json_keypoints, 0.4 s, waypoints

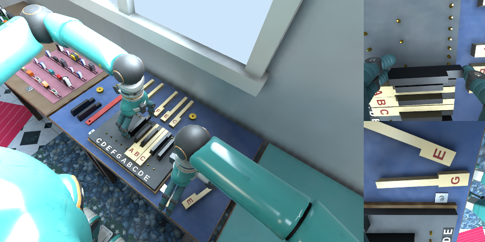R 359 -200 49, -2 0 -100, -100 -7 2, 126, tips 0 -91 135, 12 90 137, -12 89 137. L 425 33 64, 0 3 -100, 99 -11 0, 91, tips 0 59 145, 12 -46 147, -12 -54 146. Base. Camera 188 -275 619, 50 29 -82, 59 -81 7
{"right": {"points": [361.1, -200.6, 168.8, 431.6, -194.7, 47.4, 285.9, -205.7, 50.2], "thumb": [0.0, -90.6, 135.1], "index": [11.5, 89.7, 136.7], "middle": [-11.5, 89.3, 136.6]}, "left": {"points": [425.1, 29.9, 183.8, 480.7, 27.1, 63.8, 370.1, 38.9, 63.8], "thumb": [0.0, 58.6, 145.2], "index": [11.5, -45.8, 146.9], "middle": [-11.5, -53.7, 146.2]}, "base": [0.0, 0.0, 0.000]}

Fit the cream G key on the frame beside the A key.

{"right": {"points": [360.9, -200.3, 154.8, 431.6, -194.7, 33.5, 285.9, -205.7, 36.1], "thumb": [0.0, -90.9, 135.4], "index": [11.5, 89.0, 136.6], "middle": [-11.5, 89.2, 136.7]}, "left": {"points": [425.2, 30.3, 183.4, 473.6, 27.7, 63.5, 377.9, 38.0, 63.3], "thumb": [0.0, 53.7, 145.9], "index": [11.5, -47.4, 146.9], "middle": [-11.5, -46.3, 147.1]}, "base": [-0.6, 0.4, 0.000]}
